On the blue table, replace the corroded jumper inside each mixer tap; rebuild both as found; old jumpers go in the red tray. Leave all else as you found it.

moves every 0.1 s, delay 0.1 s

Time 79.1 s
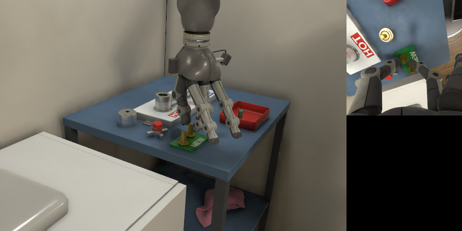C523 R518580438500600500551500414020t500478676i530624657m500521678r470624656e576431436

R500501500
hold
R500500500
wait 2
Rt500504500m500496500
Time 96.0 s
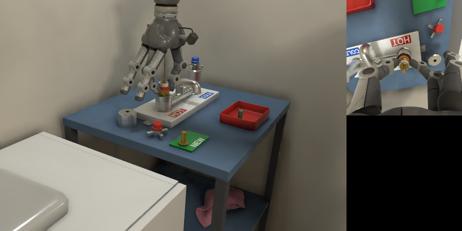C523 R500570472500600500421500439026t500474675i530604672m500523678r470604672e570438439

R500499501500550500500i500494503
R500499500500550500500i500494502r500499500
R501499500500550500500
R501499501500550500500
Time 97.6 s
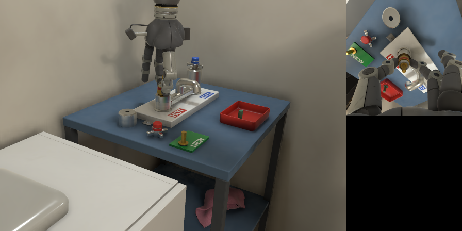C523 R500570473500600500473500596026t500474675i530594676m500523678r470595676e558438422

R501500500500494500500t500498500m500502500
R500500500500486500500t500497500m500503500
R500500500500476500500t500496500m500503500
R500500500500463500500t500496500i500504498m500504500r500504498
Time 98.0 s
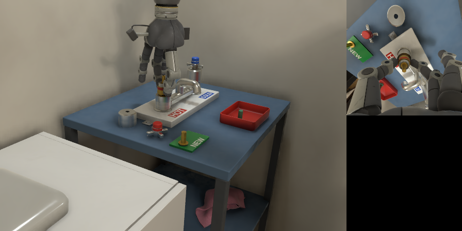C523 R501570473500600500457500590032t500471676i530594676m500526678r470595676e559438423

R500500500500454500500t500498500i500512494r500512494
R500499500500451500500i500516491r500517491
R500499500500450500500i500520488r500516490
R500500499500450500500i500514491r500514490
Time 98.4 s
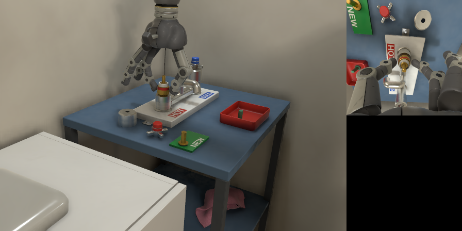C523 R501570473500600500409500542038t500468676i530607669m500530678r470609670e563438429

R500500500500450500500i500510494r500512491
R500500500500450500500t500499500i500507495r500510492
R500500500500450500500i500506495
R500500500500450500500r500502498
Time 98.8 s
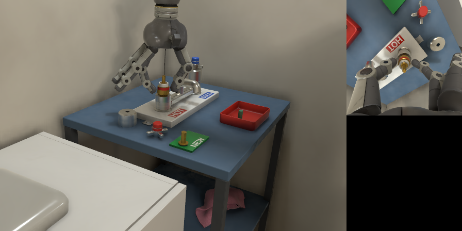C523 R501570472500600500403500476038t500468676i530621660m500530678r470622659e567438435

R500500500500450500500i500505496r500503497
R500500500500450500500e506503510
R500500500500450500500
R500500499500450500500i500501499
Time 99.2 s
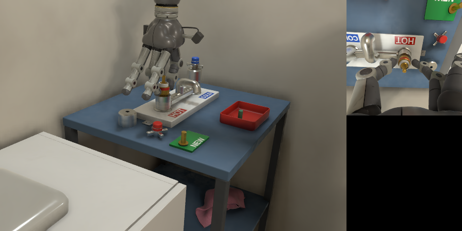C523 R501570472500600500456500410039t500468676i530624657m500530678r470622659e571439441

R501500500500451500500
R501500501500454500500
R500500500500459500500t500504500m500495500r500503497
R500500500500469500500t500505500
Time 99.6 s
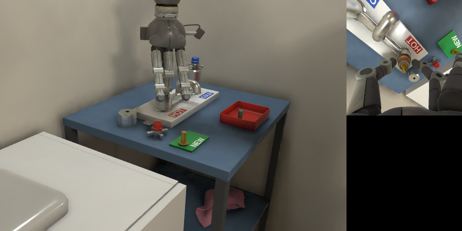C523 R501570472500600500527500404039t500468676i530625657m500530678r470622659e575440446

R500500500500480500500m500494500
R500500500500491500500t500504500m500494500r500503497
R500500500500499500500t500504500m500494500
R500500500500503500500t500502500m500496499r500503497
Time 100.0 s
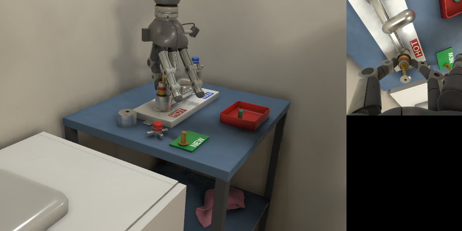C523 R501570472500600500551500414029t500472676i530625657m500524679r470621660e576442449

R500500500500506500500t500505498i500496503m500491496r500501499
R500500500500515500500t500509497i500493506m500485494r500496503
R500500500500525500500i500493506r500493505
R499499500500536500500t500510497i500492506m500485495r500493506
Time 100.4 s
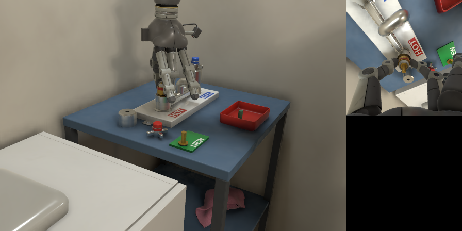C523 R501570472500600500540500408027t500473676i530621660m500523678r470619662e576441448

R499499500500545500500i500492506r500496503
R499499500500550500500t500509497i500492506r500498501
R500499500500551500500i500492505
R500499500500550500500i500492505r500497502
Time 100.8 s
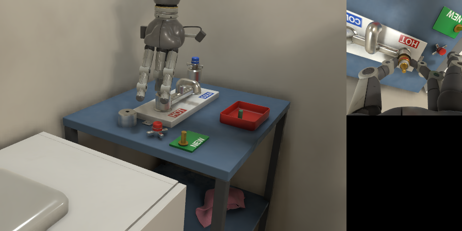C523 R501570472500600500467500405026t500473675i530611668m500523678r470609669e573440443

R500500500500550500500i500492505r500495503
R500500501500550500500i500492505
R500499501500550500500
R500499501500550500500i500497501r500497501
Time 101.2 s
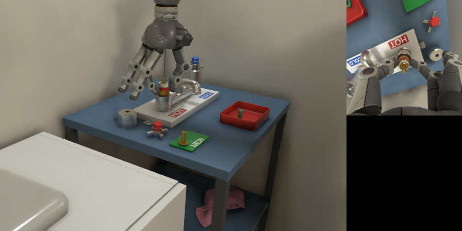C523 R501570472500600500411500455026t500474675i530601674m500523678r470605672e569438438

R500499501500550500500
R500499501500550500500i500499500r500497502
R501500501500550500500i500497501r500495502
R501500501500550500500
